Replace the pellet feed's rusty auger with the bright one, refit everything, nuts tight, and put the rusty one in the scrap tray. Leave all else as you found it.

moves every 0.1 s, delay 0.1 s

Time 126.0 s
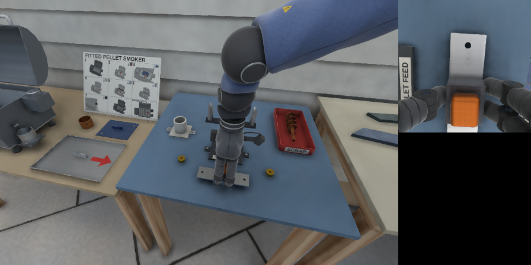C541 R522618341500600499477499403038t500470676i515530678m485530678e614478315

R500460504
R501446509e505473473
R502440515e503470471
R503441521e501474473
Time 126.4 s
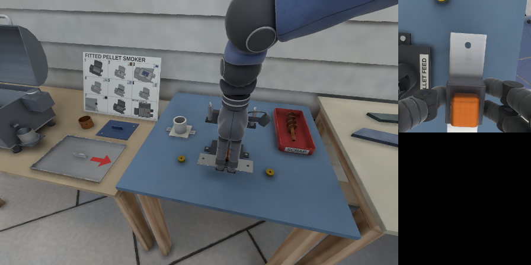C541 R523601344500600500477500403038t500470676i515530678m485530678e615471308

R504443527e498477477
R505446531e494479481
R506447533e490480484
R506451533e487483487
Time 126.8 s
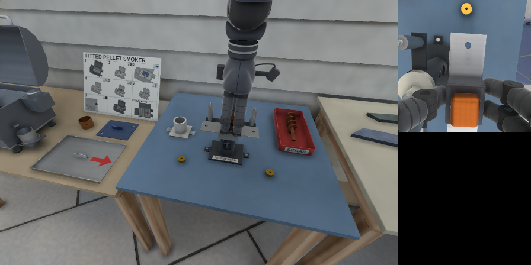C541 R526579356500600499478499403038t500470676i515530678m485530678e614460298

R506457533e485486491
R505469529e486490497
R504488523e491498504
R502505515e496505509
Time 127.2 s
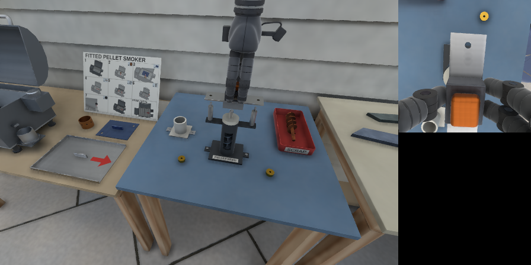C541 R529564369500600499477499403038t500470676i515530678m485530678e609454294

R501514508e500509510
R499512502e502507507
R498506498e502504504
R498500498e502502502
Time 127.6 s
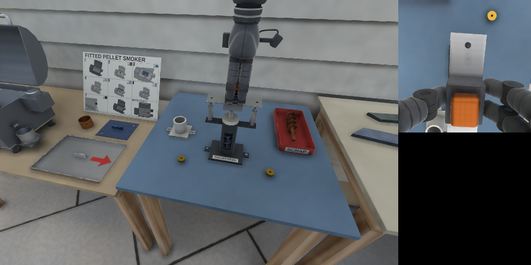C541 R530569372500600499477499403038t500470676i515530678m485530678e608456297

Re501501501
hold
hold
R498499500
R498501499
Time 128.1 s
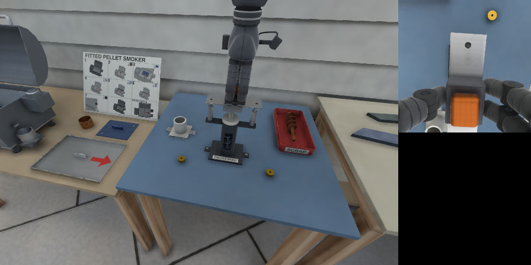C541 R530570372500600499477500403038t500470676i515530678m485530678e608457297

R498503499
R498503499
R498503499
R499503499
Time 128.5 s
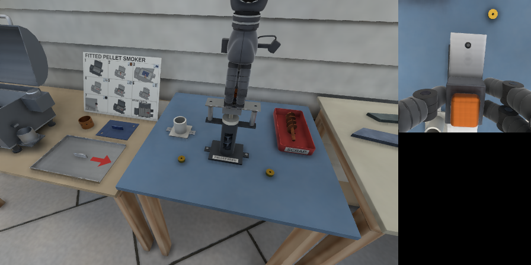C541 R529572372500600499477500403038t500470676i515530678m485530678e608458298

R499503499
R499503499
R499502500
R499500500
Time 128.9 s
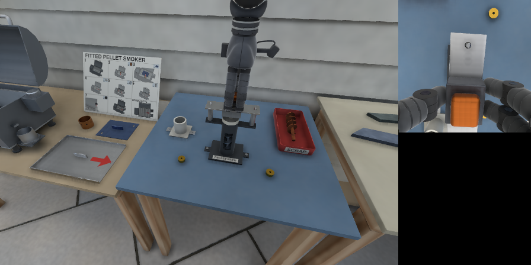C541 R529575372500600499477499403038t500470676i515530678m485530678e609459299

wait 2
R498501499t500516495i500488497m500486496
Rt500504499i500497499m500497499
Rt500499500i500501500m500501500
R499498499t500498500i500503500m500502500
R499488499t500497500i500503500m500503500e497494494
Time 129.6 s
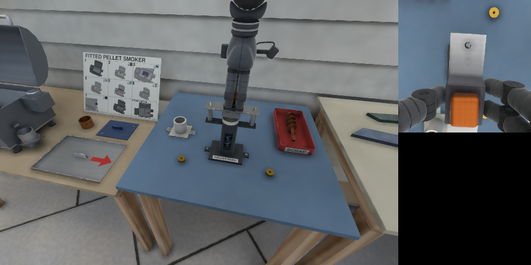C541 R529575372500600500477500403041t500468677i515532678m485532678e609460300

R499477499t500495500i500505500m500505500
R498474499t500492500i500507500m500508500
R498481499i500505500m500506500
R499490500
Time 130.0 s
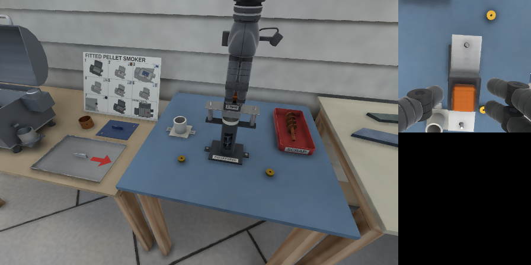C541 R529567372500600500477500403053t500462677i515537678m485538678e608456296

Rm500501500
R499499500
hold
R498497499t500504500i500496500m500495500
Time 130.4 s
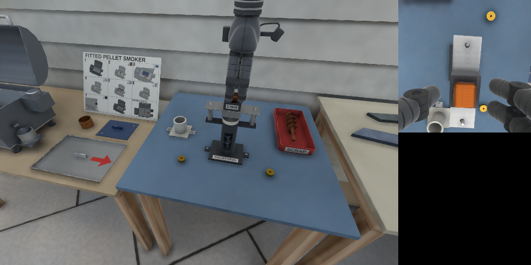C541 R529565372500600500477500403057t500459677i515539678m485540678e607455295

R494488498t500505500i500495500
R487481496500499500500t500505500m500495500
R474488493t500505500i500495500m500495500
R461503491t500501500i500500501m500499500e480500512
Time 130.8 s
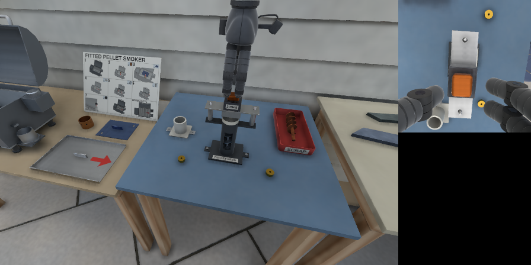C541 R526561371500600500478500402048t500464677i515535678m485535678e605453294

R453519490t500507499i500495500m500495499e476506521
R450528489t500503500i500497500m500497500
R450534488t500508498i500494498m500493498
R452536488t500499500i500499500m500499500
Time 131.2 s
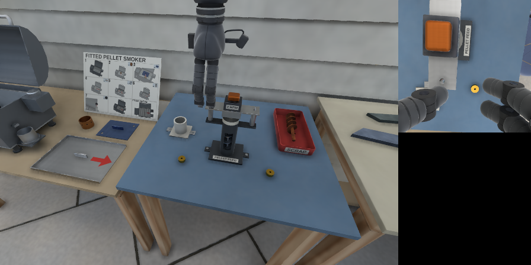C541 R507570367500600499478499402039t500469676i515531678m485531678e596455302

R457541489501499501500m500501500
R463546491t500497501e478524530
R475552494e483527529
R486556496e490531529
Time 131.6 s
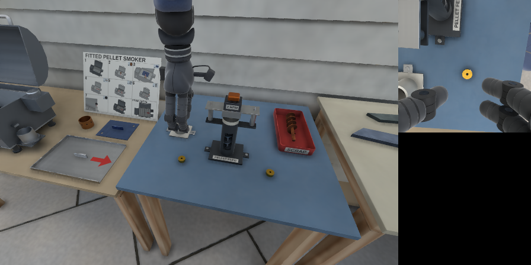C541 R490588363500600500479500402039t500468676i515530678m485530678e585464315

R495556498500499501500e496533527
R499550499e498530524
R500539499
R500525499
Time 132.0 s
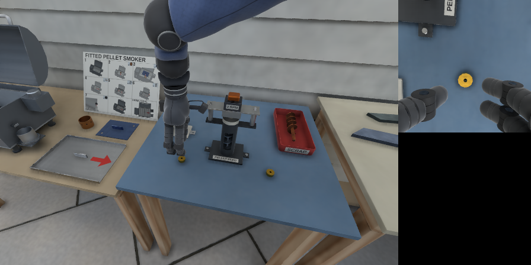C541 R488609363500600499480499402040t500468676i515530678m485530678e581476326

R499512499
hold
hold
hold
hold
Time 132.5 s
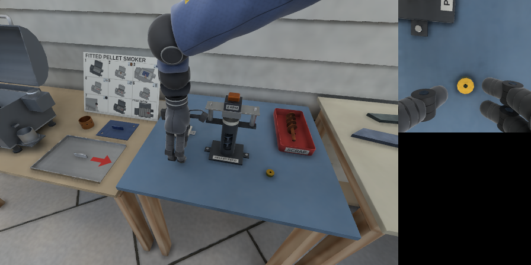C541 R488616363500600500480500402040t500468676i515530678m485530678e581480329

hold
R500499499
hold
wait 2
R499507500500500499500t500505500i500495500m500496500
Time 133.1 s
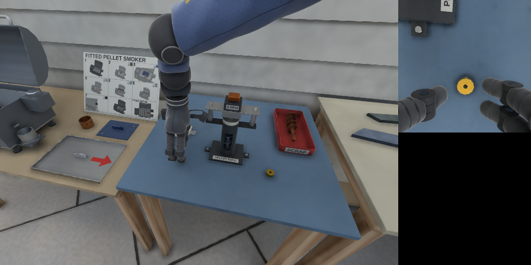C541 R488616362499600500480500402040t500468676i515530678m485530678e581480329

R498516500
R498521500i500495500
R499519500t500504500i500495500m500496500
R500513500t500504500i500495500m500496500
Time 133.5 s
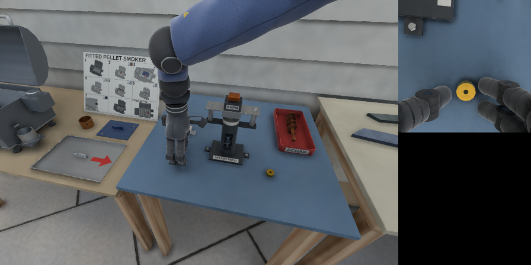C541 R488623363500600500480500402031t500473676i515525678m485527678e579484331

R499506499t500504500i500495500
R499502499t500504500i500495500m500496500
Rt500504500i500495500m500496500
Rt500504500i500495500
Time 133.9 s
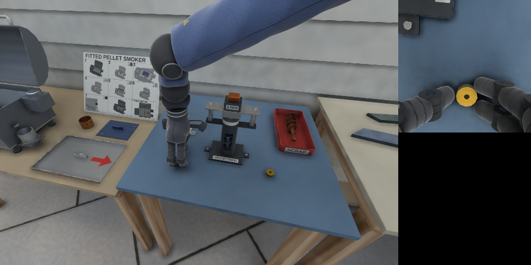C541 R488625363500600500480500402022t500476676i515520678m485522678e579486333

Rt500505500i500495500m500496500
Ri500499500m500496500
Rt500499500
Rt500501499i500498499m500501500
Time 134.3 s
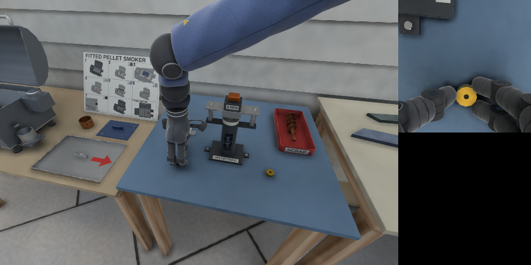C541 R488625363500600500480500402017t500479677i515518678m485519678e579486333

Rt500506498i500495498m500498499
Rt500510497i500492498m500495498
Rt500513496i500490497m500492497
hold
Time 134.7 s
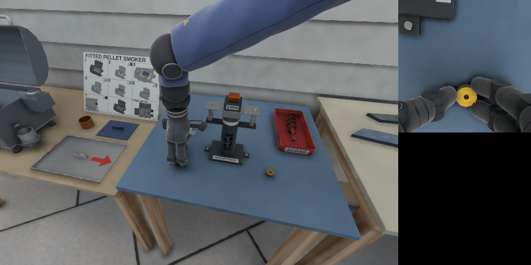C541 R488625363500600500480500402015t500480676i515517678m485518677e579486333

hold
hold
hold
R499486499e501491494
R499470499500499500500e502481487
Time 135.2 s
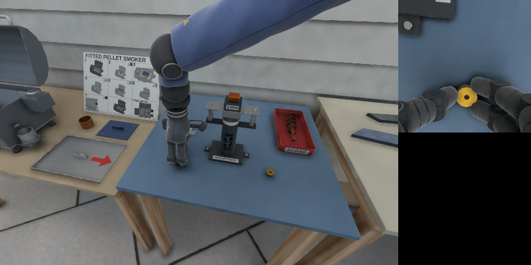C541 R488625363500600500480500402014t500480676i515516678m485518677e579486333

R499451499500497500500e505472480
R500441498500496500500e506467475
R499436499500497500500e505465473
R499435500500497500500e503467472
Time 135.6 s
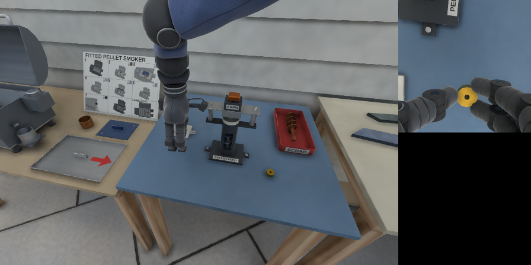C541 R488604362500600501484501401014t500481676i515517678m485518677e581474325

R499436500499496499500e501468472
R500437500499496499500e499469471
R503437502500497500500e500470470
R507437504500497500500e500471469
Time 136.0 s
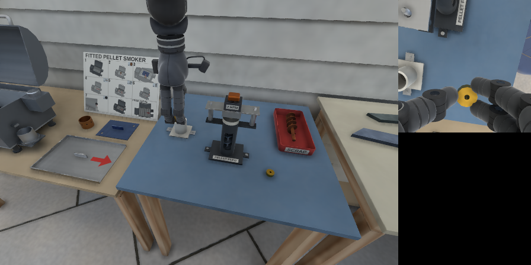C541 R488577363500600500489500401014t500481676i515517678m485518677e582460312

R512438507500496500500e499473469
R518441510499496499500e499475469
R524444514499496499500e498477470
R528449517500497499500e498479472
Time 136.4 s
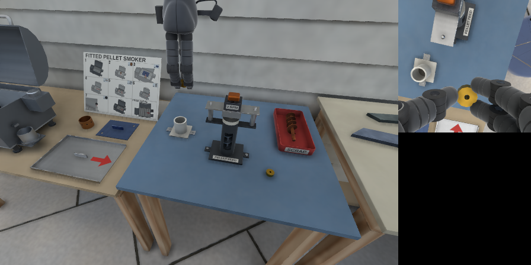C541 R495551367500600500495500400014t500481676i515517678m485518677e582448298

R530460517500497500500e499484477
R530475517500497499500
R525501514500498499500
R517524511500498499500
